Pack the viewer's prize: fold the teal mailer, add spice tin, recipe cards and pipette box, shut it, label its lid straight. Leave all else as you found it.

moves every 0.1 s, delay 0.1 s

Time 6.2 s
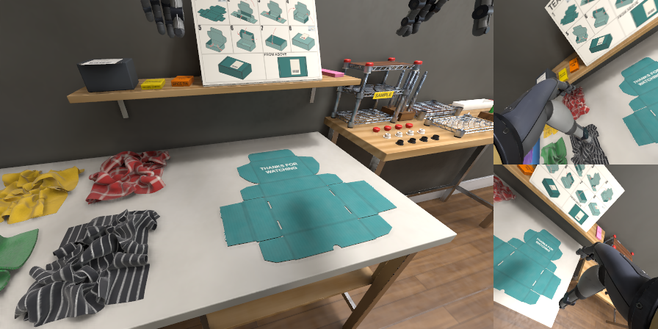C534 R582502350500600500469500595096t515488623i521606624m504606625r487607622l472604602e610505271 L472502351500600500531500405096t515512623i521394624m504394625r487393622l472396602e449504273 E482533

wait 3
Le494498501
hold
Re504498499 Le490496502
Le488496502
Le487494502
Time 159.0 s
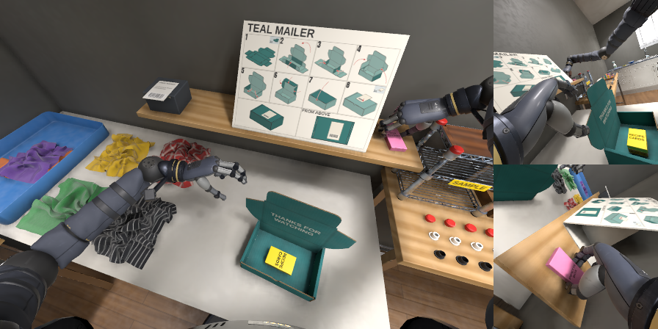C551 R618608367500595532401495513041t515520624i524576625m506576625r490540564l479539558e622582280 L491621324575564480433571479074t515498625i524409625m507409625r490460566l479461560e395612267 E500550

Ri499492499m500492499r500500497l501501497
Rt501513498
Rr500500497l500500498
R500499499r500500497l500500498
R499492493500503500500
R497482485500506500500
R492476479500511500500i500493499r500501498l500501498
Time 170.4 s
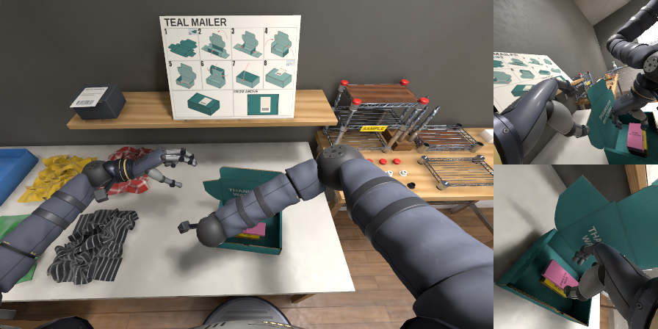C551 R496662319532595501509496599055t515511624i524582625m507582625r490540566l479539560e550583311 L456622337577563503443572460074t515498625i524409625m507409625r490460566l479461560e383605253 E500550

Re518539482
Re515538479
Re512536477
Re509535475
Re507534473
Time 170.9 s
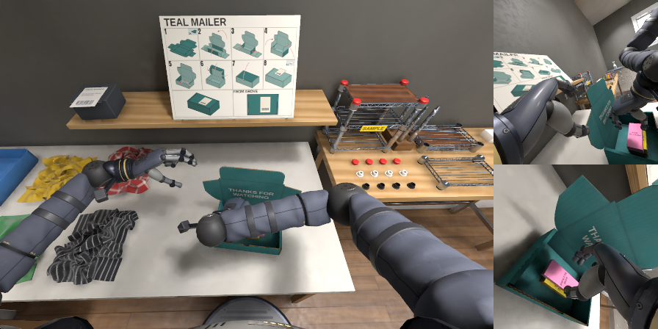C551 R496662319532595501509496599055t515511624i524582625m507582625r490540566l479539560e558603302 L456621337577563503443572460074t515498625i524409625m507409625r490460566l479461560e383605253 E500550

Re504532471
Re502527472
R501500500
hold
hold
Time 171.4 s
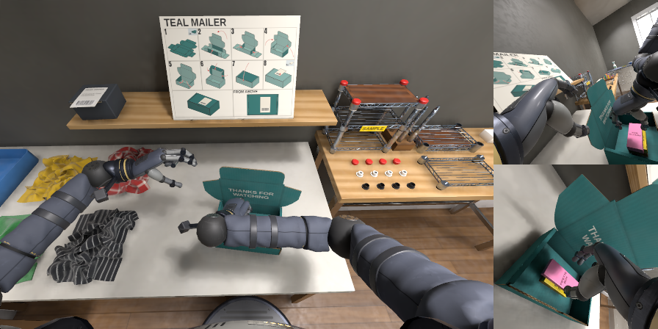C551 R496662319532595501509496599055t515511624i524582625m507582625r490540566l479539560e560617289 L456621337577563504443572460074t515498625i524409625m507409625r490460566l479461560e383605253 E500550

hold
hold
R516492489502497503500t500493500i500508500m499507500
R532485480503493506500t500491500i500510500m499509500
R538482481504490509500i500508500
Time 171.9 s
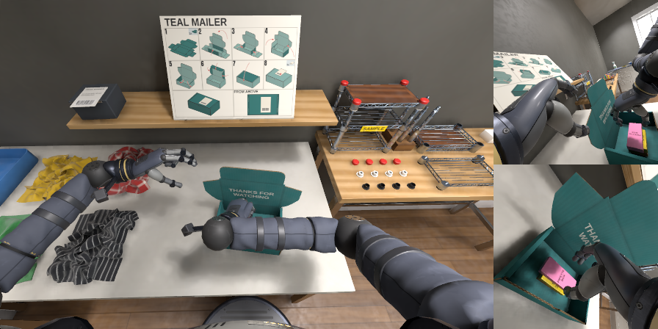C551 R501660316529596504506494600062t515508625i524586626m506586625r490540566l479539560e564617288 L456622337577563503443572460074t515498625i524409625m507409625r490460566l479461560e383605253 E500550

R536482487505488511500
R533482492506487511500
R532481495506487511500
R531479499505488511500
R532479501505488511500e562464479
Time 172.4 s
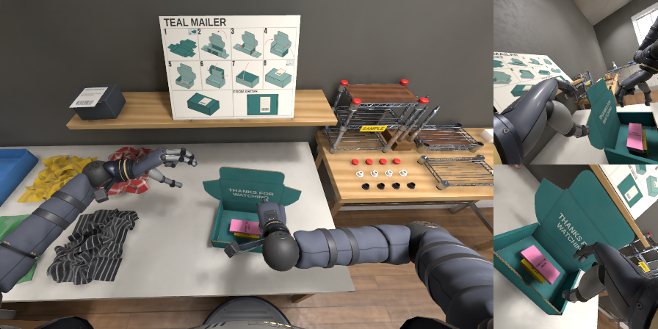C551 R518650311507598518486483598073t515503624i524591626m506591625r490540566l479539560e596611282 L456622337577563503443572460074t515498625i524409625m507409625r490460566l479461560e383605253 E500550

R531479504506487511500e560458474
R529480506505488511500e552458470
R517487504503493507500e532472480
R505495501e512490492
hold
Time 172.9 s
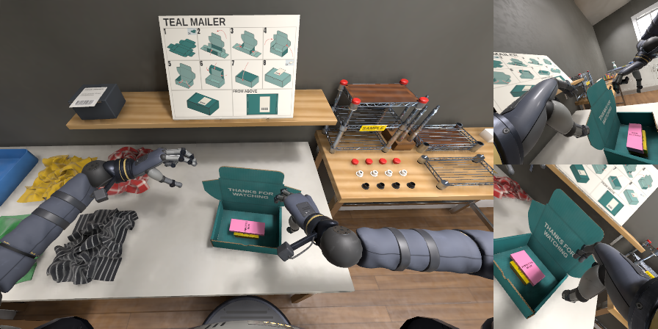C551 R530641313487596525472472592073t515503624i524591626m506591625r490540566l479539560e623592270 L456621337577563503443572460074t515498625i524409625m507409625r490460566l479461560e382605253 E500550

R499501501500500500500
hold
hold
hold
hold
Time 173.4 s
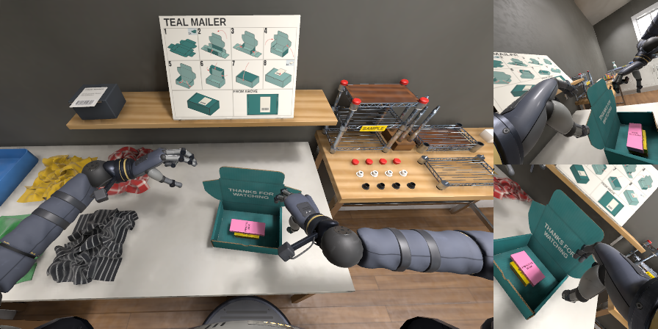C551 R530641314487596525472472592073t515503624i524591626m506591625r490540566l479539560e623591269 L456621337577563503443572460074t515498625i524409625m507409625r490460566l479461560e382605253 E500550

Re500505495
Re499514486
Re498520479
Re497522476
Re495523475
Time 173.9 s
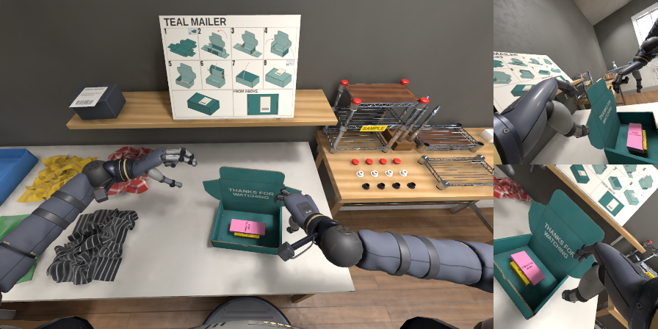C551 R530641314487596525472472592073t515503624i524591626m506591625r490540566l479539560e623596264 L456621337577563503443572460074t515498625i524409625m507409625r490460566l479461560e383605253 E500550

Re493523474
Re491523473
Re489524472
Re486524471
Re483524471
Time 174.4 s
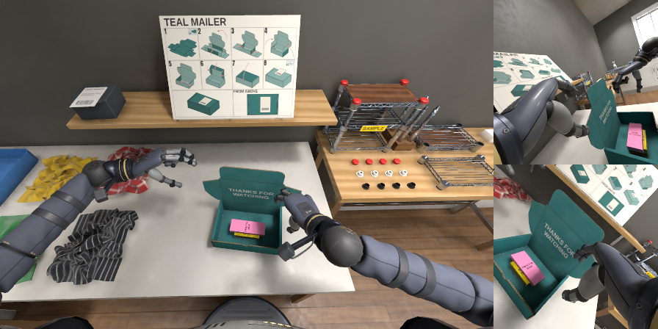C551 R530641314487596525472472592073t515503624i524591626m506591625r490540566l479539560e619609250 L456621337577563503443572460074t515498625i524409625m507409625r490460566l479461560e383605253 E500550

Re480524470
Re476525469
R499499500e472524468
Re469523469
Re465521469
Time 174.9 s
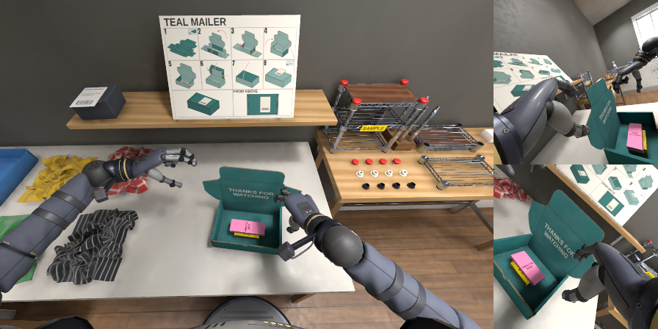C551 R530641314487596525472472592073t515503624i524591626m506591625r490540566l479539560e608621234 L456621337577563503443572460074t515498625i524409625m507409625r490460566l479461560e383605253 E500550

Re462520469
Re458517471
Re455515473
Re452513475
Re462508481
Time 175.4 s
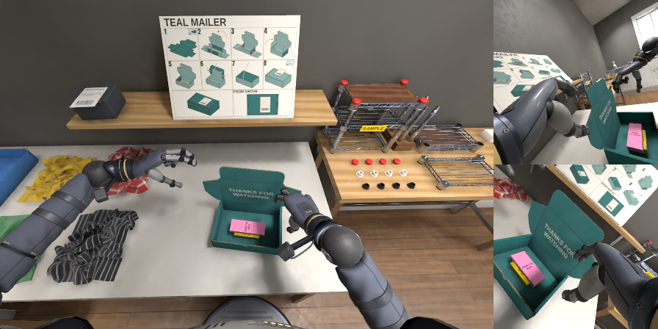C551 R530641314487596525473472592073t515503624i524591626m506591625r490540566l479539560e587631219 L456621337577563503443572460074t515498625i524409625m507409625r490460566l479461560e383605253 E500550

R500500500
hold
hold
hold
R511492504503495505500 L520499506
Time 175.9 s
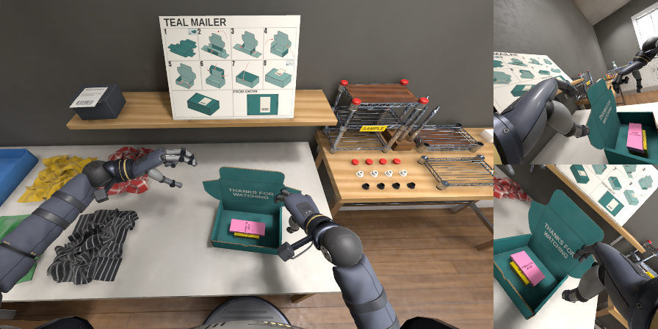C551 R530641314487596525472472592073t515503624i524591626m506591625r490540566l479539560e577633214 L456622337577563503443572460074t515498625i524409625m507409625r490460566l479461560e382605253 E500550

R521483509505489509500e549487508 L540500512
R527480513506487511500 L550504511
R526481514506487512500 L547508507499499501500
R520481514506487512500 L528506502
R515482514505487512500 L508502499
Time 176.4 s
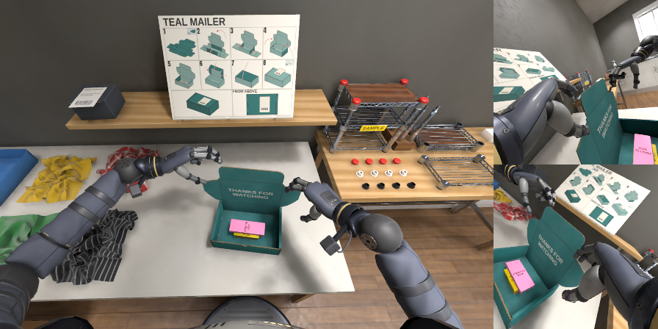C551 R539632319466589529461458582073t515503624i524591626m506591625r490540566l479539560e599625218 L475624341577564503443571459074t515498625i524409625m507409625r490460566l479461560e389610260 E500550

R511484514505487512500e543468519
R510486515506487512500e533471519
R508490516505488512500
R505492516505488512500
R499493514506487512500
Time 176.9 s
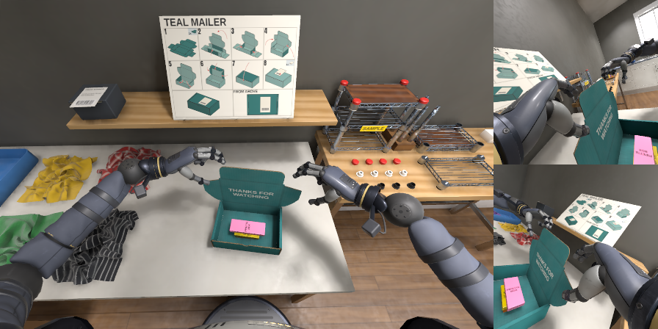C551 R545625327442577526454442567073t515503624i524591626m506591625r490540566l479539560e619610228 L476624341577564503443571459074t515498625i524409625m507409625r490460566l479461560e391611261 E500550

R491495513506487512500
R479500512505490509500
R471505512504493506500
R479504507502496504500
hold
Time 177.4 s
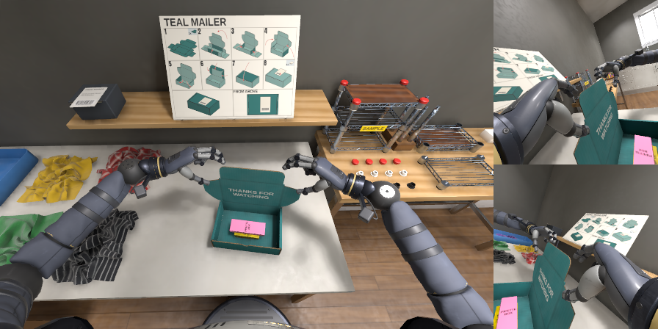C551 R536624334426564521454429553073t515503624i524591626m506591625r490540566l479539560e608621238 L476624341577564503443571459074t515498625i524409625m507409625r490460566l479461560e391611261 E500550

R500500499
hold
hold
hold
R491508503501499500500i500499500 L509508501502501499500t500499500i500502500m500501500l500500499
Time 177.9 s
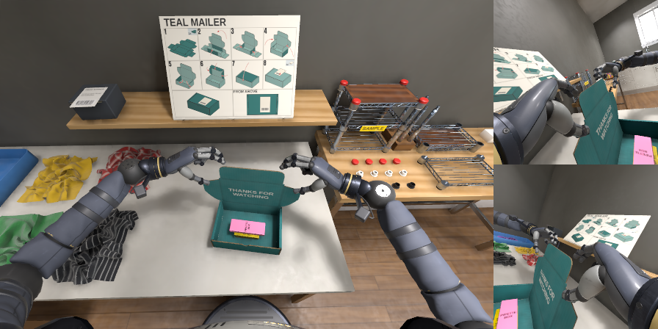C551 R535624334425563520454429553073t515503624i524591626m506591625r490540566l479539560e606622240 L476624341577564503443571459074t515498625i524409625m507409625r490460566l479461560e391611261 E500550

R483515505503498500500t500501500i499500500 L518515501503502499500t500494500i500504500m500504500r500500498l500500498e513510506
R482515505504496500500t500506500i500498500m500497500r500500499l500500499 L519515501503505499500t500499500i500501500m500501500r500500499l501500500
R487510504504492500500t500501500i500501500m501500500l500499500 L513510502504508499500t500495500i500503500m500504500r500500499l501500499
R492506502504487500500t500504500i500497500m500497500l500500499 L507506502504513499500t500502500i500499500m500499500r500500501l500500501
R497502501504484501500t500499500i500499500m500499500l500500501 L503502500504516499500i500501500m500501500
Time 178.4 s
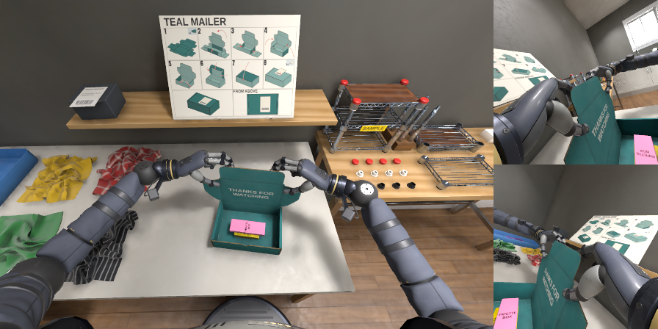C551 R528629336423562517450426544070t515505624i524591626m506590625r490540566l479539559e600626244 L483630341578562500441574468067t515494625i524412625m507412625r490460565l479461559e398615265 E500550

R499500500506484500500m500499500r500500501 L501499499506516499500t500502500i500499500m500499500
R499499498509487499500t501500500 L501500497509513499500t500502500i500501500
R499499495513490497500t499500500i500499500e501497509 L500500495514510499500t500497500i500502500m500502500l500500499
R499500492516492496500t498501500i500497500m500498500 L500500493516508500500t499491500i500505500m500505500r500500497l501500498
R499501492514490495500t498506500m500497500r500500499l500500499 L500500492515510502500t498486499i500508500m500507499l501500497
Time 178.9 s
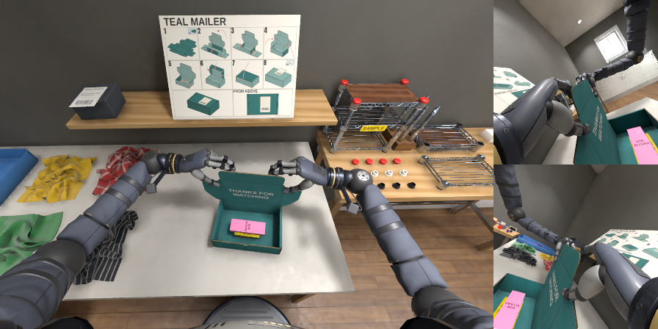C551 R527630334422562509440422518068t518505625i523589625m506589625r490540566l479539560e598625253 L484630339578562491438578496068t518495625i523412625m507412625r490460566l478461559e404615273 E500550

R499502493511487494500t498511500i501495500m500495499r500500497l501500497 L500501493512513504500t498486499i500509500m500507499r500500497
R499502495510485492500t498516499i501493500m500493499 L500503494511515505500t497487499i500509500m500506499r500500497l501500497
R498502495509485492500t497515499i501491500m500493499r500500497l501500497 L500503494511516506500t497492499i501507500m500502500l500500498
R497502493507485490500t497512499i501491500m500494500r500500497l501500497 L501502493510515508500t496497500i501504500r500500499l500500499e502487517
R497503492506487488500t496505499m500497500l500500498 L501503492509513511500t495503500i502502500m500497501r500500502l500500502
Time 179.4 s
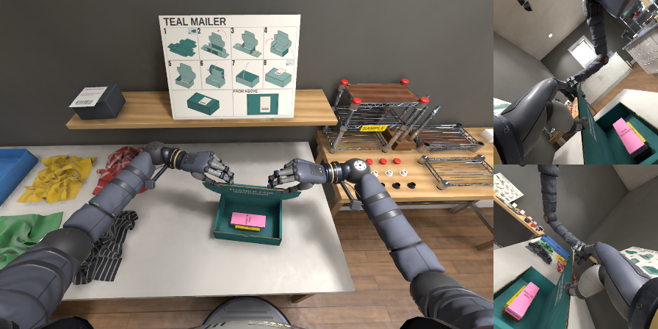C551 R526631330429570504430429488048t519519624i523584625m506580624r490540563l479539557e599622260 L483631335570570488435570528048t520482624i522417625m506421624r490460561l479461555e406612278 E500550

R497504493505488486500t496499500i501495500m500500501r500500499l501500500 L501503492508512512500t495507500i502500500m500497501r500499504l500500503
R497504494505488485500t496494501i501497500m500502501r500500502l500500502 L501504493508512513500t495506500i502501500m500499501l500500503
R497504495505489485500t496491501i501499500m500503501r500501504 L502504495508511514500t495506500r500500502
R497505495505491484500t496492500i501498500m500501500 L502505495509509514500t494505500i501503500m500502500r500500502l500500502
R497506495506494484500t496492500i501498500r500500502l500500502 L502505495510507514500t493505500i501504500
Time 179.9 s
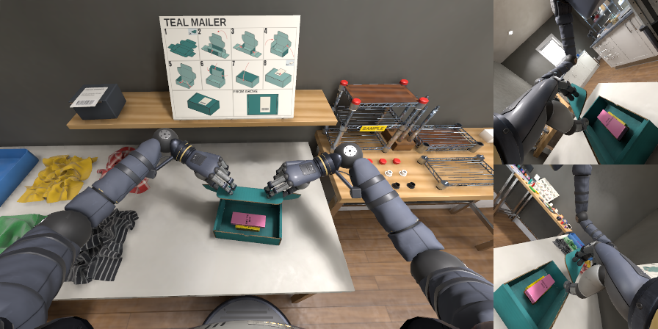C551 R525633327449586498419451466048t518518625i523582625m506580626r491540564l479539557e601617269 L484633332549586487429548551051t518484624i523417625m507419626r491460565l479461559e406606286 E500550

R498505496507496484500t495495500i501496500m500498500r499500502 L501504495510504514500t495501500i501505500m500503500
R501499497506498487500t497499500i501499500m500499500l500500502 L498499497509502512500t499495500i500502500r500500499
R506492497505498491500t499506500i500498500m500498500r500500499l500500501 L494492498507501508500t501488499i500504500m500505499r500500497l500500497
R512485497505498495500t500512499i500496500m500496499r500500497l500500498 L488485500506502503500t502483497i499506499m500507498l501500497
R519482496507497499500t501516497i499493499m500494498l501500497 L481482501507503499500t501490499m500505499r500500497
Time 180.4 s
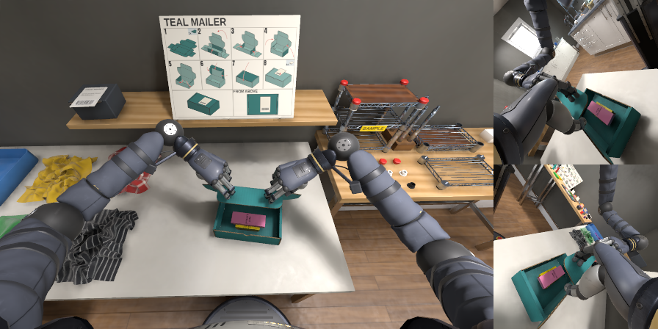C551 R527633325470595505413475457047t515517624i524581625m506579625r490540566l479539559e603613273 L481633330530595499425525561041t515479624i523421625m506424625r491460564l479461558e403601288 E500550

R526483495512495502500t501514497i500492499m500493498r500500497 L473483501511505495500t500492498i500507499m500505499r500500497l501499497
R525488495512495502500i500493499m500494499r500500497l501501497 L475488500511505495500t499509502i501501501m500499501r499500502l500500502
R513494496t499490502i501499501m500501502r500500502l500500502 L486495500r499500502l500500502
Rt499487503m500503502r500500502 Lr500500502l500501503
R500501502500500500500l500500503 L501501501500500500500r500500502
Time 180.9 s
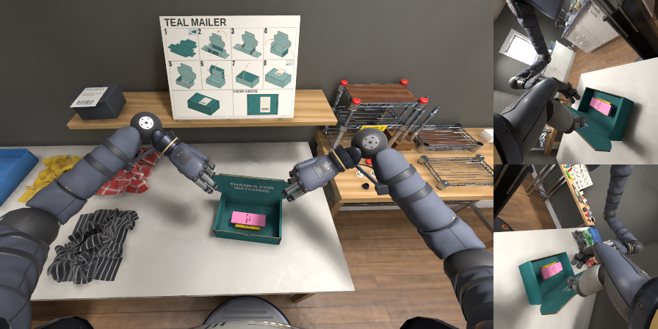C550 R537626324468593518416481449026t516531622i523572625m506571624r490540562l479540556e612608269 L472626331536593510430519568035t515477624i524426625m506427625r490460564l479461558e395598284 E500550

R500501502i500501500r500500502l500500502 Ll500500501
Ll500500501
hold
hold
R501499500501500500500 L499499500
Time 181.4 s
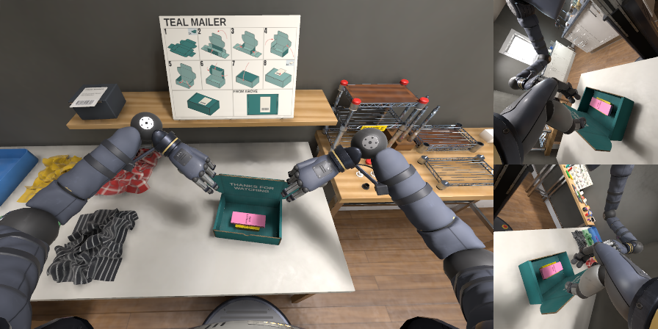C551 R537626324468593518416481449040t515519625i524574625m506574625r490540566l479539560e612608268 L472626331536593510430519568039t515480625i524426626m506426625r490460566l479461560e395598283 E500550

R502499500 L498499500501501499500
R503499499501499500500 L497499500
R502499498501499501500 L497499499501500500500
R502499498502499501500 L497499499501500500500
R504499500504499501500t500502500i500498500m500499500 L496499502503501499500t500499500i500501500m500501501
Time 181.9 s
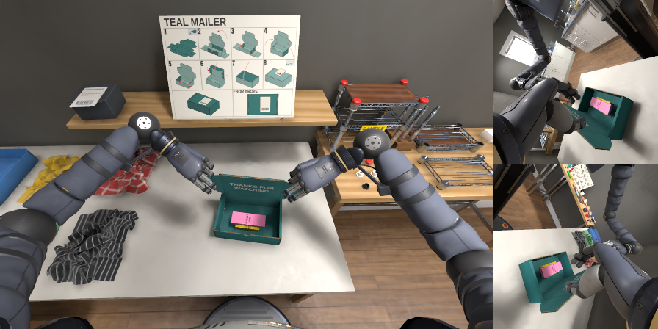C551 R538626323467592519417481448040t515519625i524574625m506574625r490540566l479539560e612608267 L471626331536593511430519569039t515480625i524426626m506426625r490460566l479461560e395598283 E500550

R511501506509497501500 L491501509509504496500
R515504513514494502500i500499500 L488504516514506494500t500498500m499500500
R514509521517493503500t500506499i500497500m500497500r500501499l500500499 L491509523516507493500t501494499i500504499m500502499r500500499l500500499
R509511523515494503500t500501500i500499500m500499500r500501500l501500500 L496511524514506494500t500498500i500501500r500499500l501500500
R504508515509497501500i500499500m500499500 L499508516508503497500t500495499i499503499m500504499r500500499l500500499
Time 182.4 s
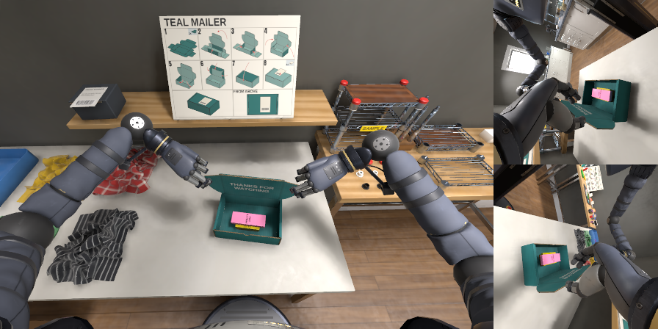C551 R544628331461585536422490438033t515524624i524572625m506572625r490540565l479539559e614608265 L467628339546585526438510578033t515477624i524429625m506428625r490460566l479461559e394598281 E500550

Rr500500501 Lt500502500i500500501m500501500r500500501l500500501
L500499500501500500500
R500499498 Lm500499501
hold
R500500499 L500501499i500500499
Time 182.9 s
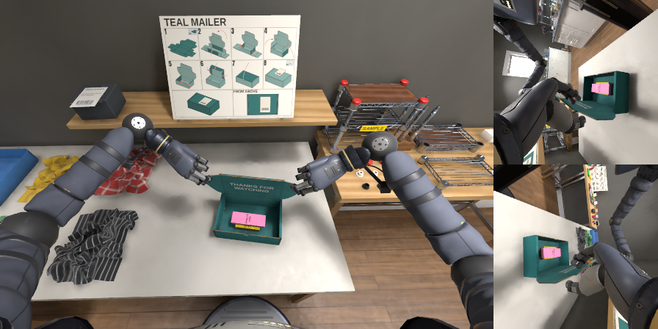C551 R544629333460583539423493436034t515522625i524571625m506572625r490540566l479539560e613609265 L467629342548583529440507579034t515478624i524429626m506429625r490460566l478461560e395599282 E500550

R498500498 L499501497l501500499 B502500498
R497500495500499500500 L497500493500499500500 B506500495
R497500492 L496499489 B510500491
R497501490 L496500488 B512500489
R496501490500499500500 L496500487499499500500 B513500488
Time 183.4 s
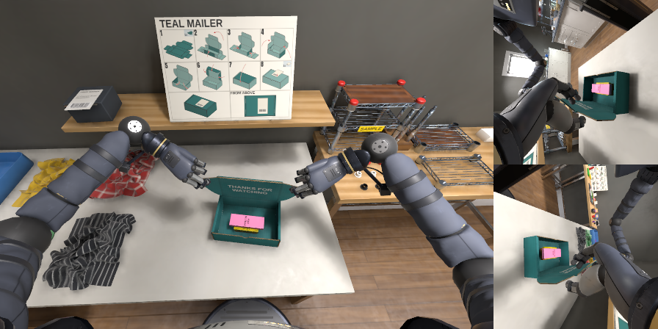C551 R543629330460583539424494436034t515522625i524571625m506572625r490540566l479539560e614609264 L466629338548583530439507579034t515478624i524429625m506429625r490460566l479461559e393599278 E500550

R494500490500498500500 L494501485499498500500 B513500488
R493499490500498500500 L493500485500498500500 B512500488
R492499492500498500500 L492500487 B510500490
R493500495 L492499490500498500500 B507500493
R494500498500498501500 L494500494 B504500497
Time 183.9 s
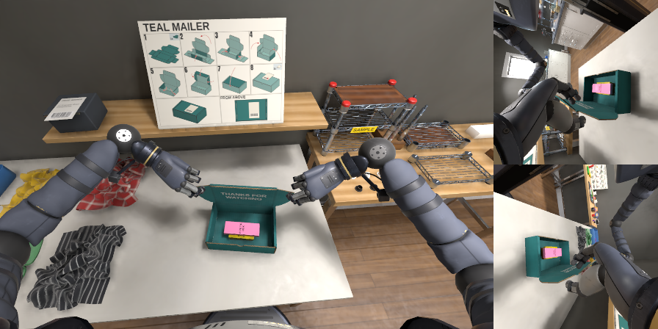C551 R539629325459583538426494433034t515522625i524571625m506572625r490540566l479539560e614609261 L462629331547583531437507577034t515478624i524429625m506429625r490460566l479461559e387599271 E500550

R495499500 L494500496500499500500
R496499501500499500500 L495500497500499500500
R496500501 L496500498
hold
hold
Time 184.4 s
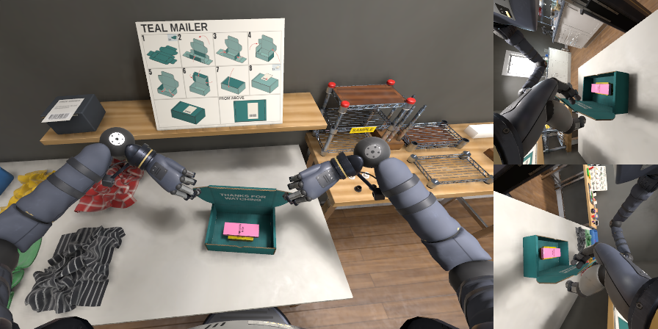C551 R537629326458583537427493432034t515522625i524571625m506572625r490540566l479539560e613610263 L460629330546583532435507576034t515478624i524429625m506429625r490460566l479461559e385598269 E500550

R501500500
L501499500
hold
hold
R505497499496504504500t500499500i500501500m500501500 L494497499495495496500t500502500i500498500m500498500
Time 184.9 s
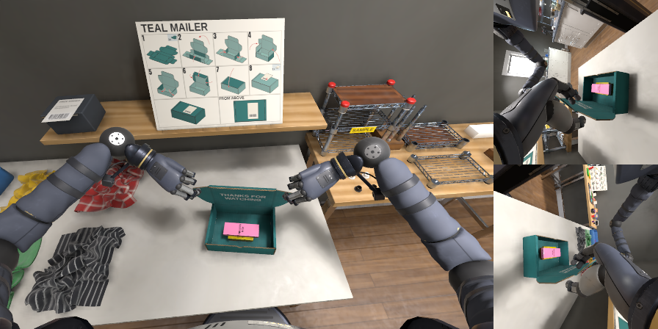C551 R537629325458583537427493432034t515522625i524571625m506572625r490540566l479539560e613610263 L460629330546583532435507576034t515478624i524429625m506429625r490460566l479461559e385598269 E500550

R509494498491508508500t500490500i500510500m500509500 L489495499489491492500t500510500i500489500m500489500
R508493498489510510500t500482500i500518500m500518500 L489494499486489491500t500519500i500481500m500481499
R505494498489510510500t500482500i500517500m500517500 L493494499487489491500t500517500i500483500m500483499
R503494499489510510500m500511500 L496495499487489491500m500490500
R502495500489510510500 L498495500487489490500
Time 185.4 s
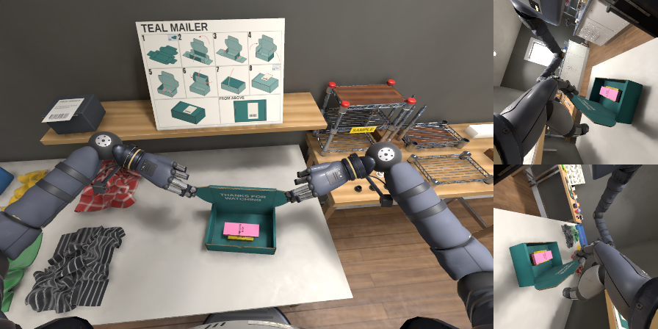C551 R540626324451582530420472447069t515505625i524589626m506589625r490540566l479539560e614611259 L456626329553582524426530560070t515495624i524410625m506410625r490460566l479461559e383598265 E500550

R501495500489510509500 L499495500487489490500
R500495500489510509500i500501500 L500494501487489491500
R498495500489510510500 L502494500487489491500
R497495500489510510500 L504495500487489491500
R496496500490510510500 L506496501487489490500
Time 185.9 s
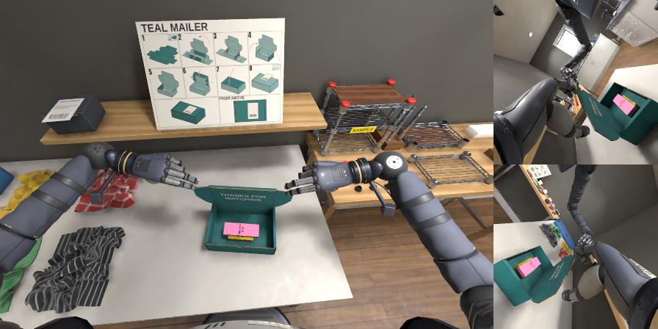C551 R540623324441577523420448470074t515502625i524591626m506591625r490540566l479539560e614613253 L456623329563576516424556534074t515498624i524409625m506409625r490460566l479461559e382600260 E500550

R495497500490510510500 L507497502487489490500
R494497500489510510500 L508499501487489491500e500504491
R494498501489510509500 L509499501487489491500e500504491
R492499502489510510500 L510500502487489491500e502507490
R492500502490510510500 L512502502487489490500e504510490
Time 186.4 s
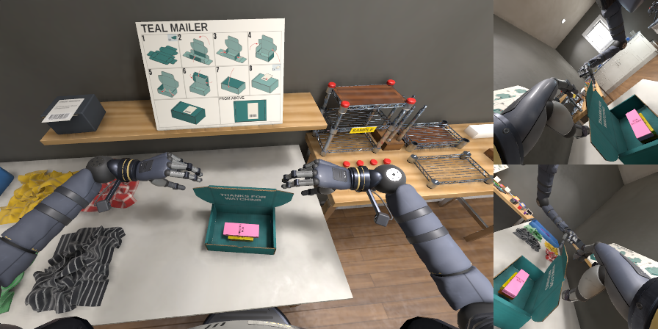C551 R536622324432571520428431497074t515502625i524591626m506591625r490540566l479539560e611617246 L461622329572568512431573503074t515498624i524409625m506409625r490460566l479461559e382603255 E500550

R491501503490510510500 L517505503488490491500
R490502503489509509500 L521508504490492493500
R485506505490508508500 L515506503495495496500
R480510507493507507500t500499500i500501500 L507504501t500499500i500501500m500501500
R477515507t500504500i500499500m500498500r500500499l500500499 L510508501502501500500
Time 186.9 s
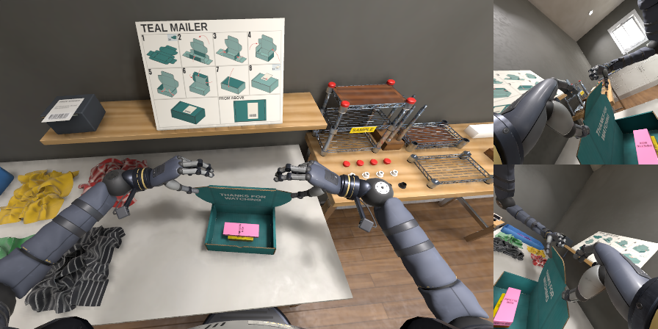C551 R529623327424562520442422522074t515502625i524591626m506591625r490540566l479539560e606622241 L469624331579561512442579481074t515498624i524409625m506409625r490460566l479461559e386609252 E500550

R477517506502499501500t500502500i500498500r499500500l499500500 L517514502504503500500t500498500
R482514504506495499500t500503500i500499500r500500499 L518515502506506501500t500499500i500501500m500501500
R488511503507491497500i500498500m500499500r500500501 L514511502507509502500t500498500i500501500
R494506501508487496500t500503500i500499500m500498500r501500500l501500500 L508506500508512503500i500502500m500502500
R497502499509485495500t500502500i500498500r500500501 L503502498509515504500t500498500i500502500m500503500
